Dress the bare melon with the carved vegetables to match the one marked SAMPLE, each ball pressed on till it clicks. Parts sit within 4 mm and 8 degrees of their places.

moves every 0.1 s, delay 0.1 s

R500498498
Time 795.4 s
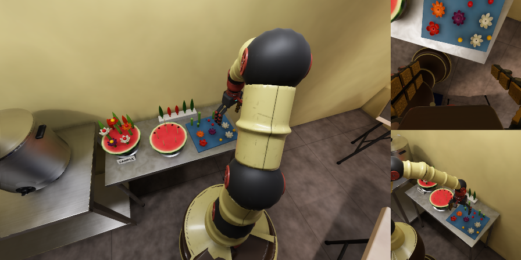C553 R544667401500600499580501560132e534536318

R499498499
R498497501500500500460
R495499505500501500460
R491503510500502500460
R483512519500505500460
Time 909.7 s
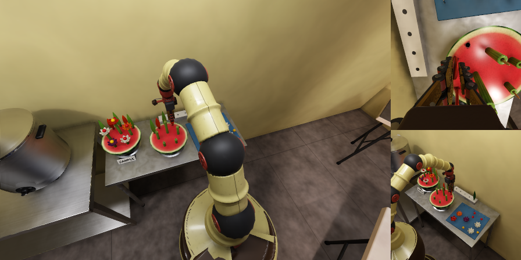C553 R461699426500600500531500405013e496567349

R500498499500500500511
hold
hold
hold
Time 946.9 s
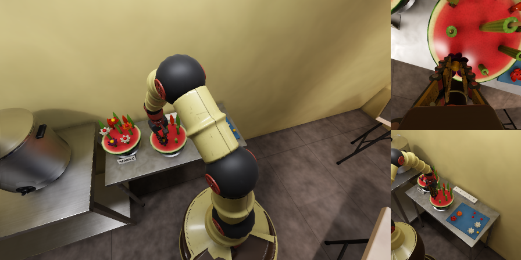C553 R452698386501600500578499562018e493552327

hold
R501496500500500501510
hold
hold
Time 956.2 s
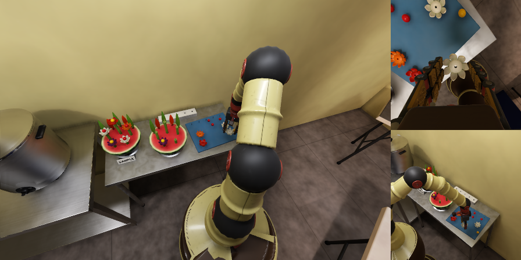C553 R552700402501600501593500462052e539550334

R461477464499504501500
R456481468499504501500
R452484472499504501500
R449487476499504501500
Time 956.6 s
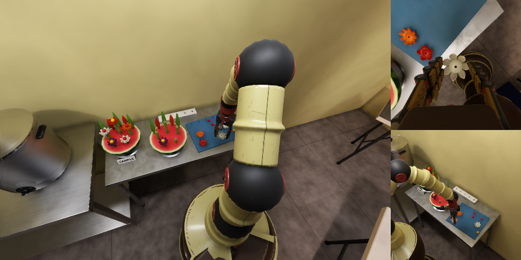C553 R534692389501600501590500457052e531541322

R447489481499503501500
R445491486499503501500
R444493490499504501500
R443494497499504501500
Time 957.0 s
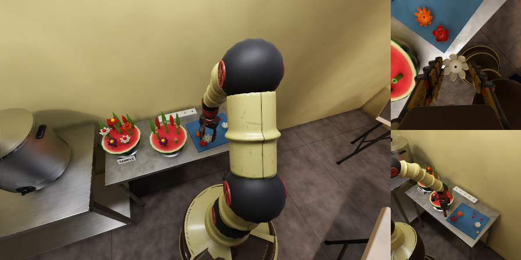C553 R509688382501600500587499451052e522539316

R443496502500504501500
R443497508500504502500
R445499514500504502500
R449500522500503502500
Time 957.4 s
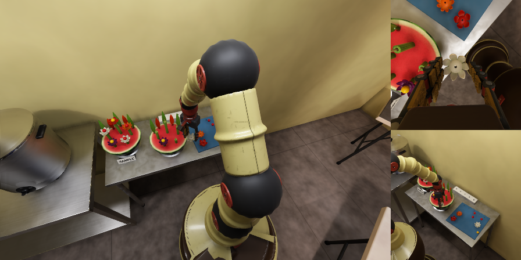C553 R485687387501600500584499446052e512541319

R455501526500503501500
R467501524
R481502517
R492501509500500502500
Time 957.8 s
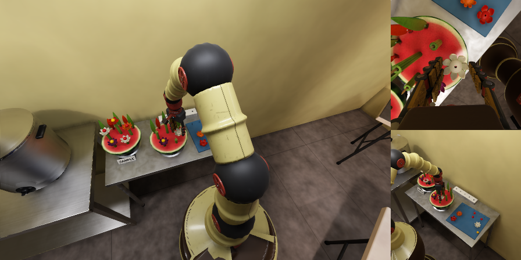C553 R474688395502600500583499444052e506546326

R498500503
R500499501
hold
hold
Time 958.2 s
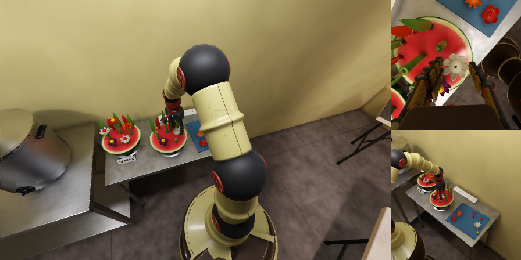C553 R473689396500600500583500444052e505547328

hold
hold
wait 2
R502499499
hold
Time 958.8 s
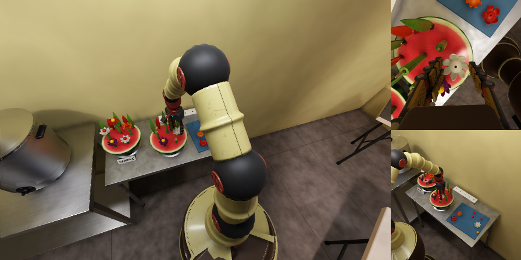C553 R473689396500600500583500444052e505547328

hold
hold
R496501494
R493504488
